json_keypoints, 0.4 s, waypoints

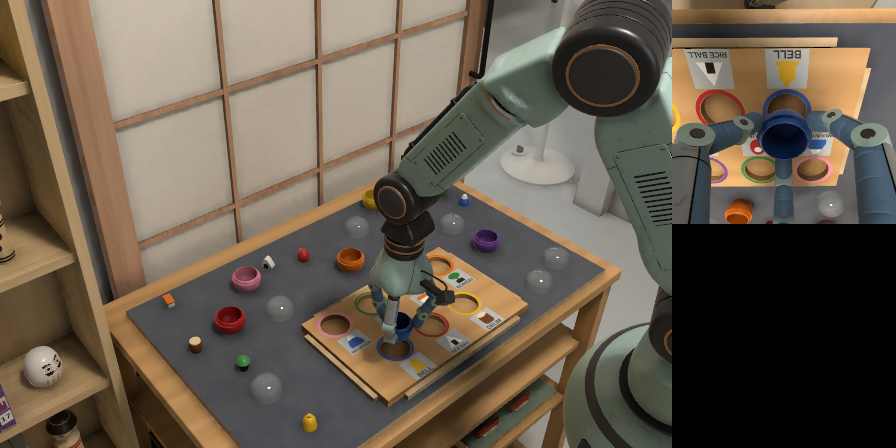R 133 -364 80, 0 -1 -100, 87 -49 0, 45, tips 0 -30 146, 27 15 146, -27 15 146. Base. Camera 727 209 861, -51 -63 -58, -78 63 0
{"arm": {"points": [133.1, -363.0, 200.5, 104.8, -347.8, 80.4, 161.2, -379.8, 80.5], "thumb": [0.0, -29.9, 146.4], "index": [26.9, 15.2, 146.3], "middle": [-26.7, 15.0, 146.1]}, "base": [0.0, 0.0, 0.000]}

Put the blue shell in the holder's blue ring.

{"arm": {"points": [134.6, -362.6, 196.5, 112.3, -350.5, 76.5, 156.1, -375.4, 76.5], "thumb": [0.0, -21.8, 143.9], "index": [16.7, 9.3, 142.9], "middle": [-16.8, 9.2, 142.9]}}
